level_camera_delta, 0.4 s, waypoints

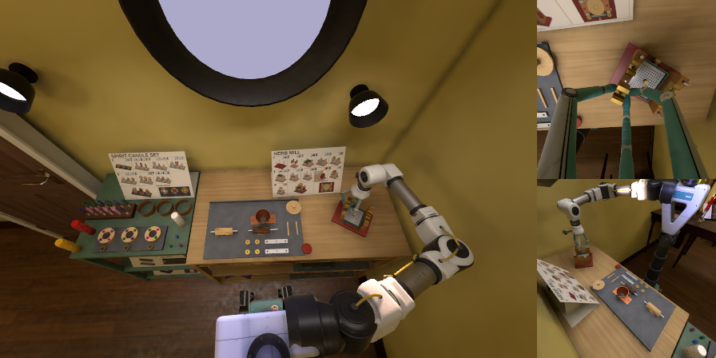R 420 1025 493, 0 100 0, 85 0 -52, 13, tips 0 -27 200, 6 3 199, -5 3 199. Base. Camera 1184, 0 84 54, 100 0 0

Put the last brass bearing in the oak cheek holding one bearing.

R508504500500500501487t500514496i493491496m507490496 B500497500
